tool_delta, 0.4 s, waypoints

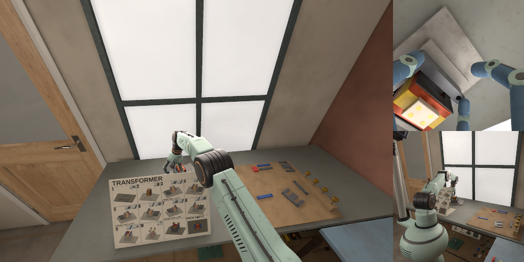R -150 656 558, -23 96 -14, -79 -10 60, 71, tips 0 -55 146, 23 13 143, -38 32 146. Base. Camera 734, 0 53 84, 100 0 0

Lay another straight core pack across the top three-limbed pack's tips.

R498501501499501500485t500514499i500500500m514485497 B500500500
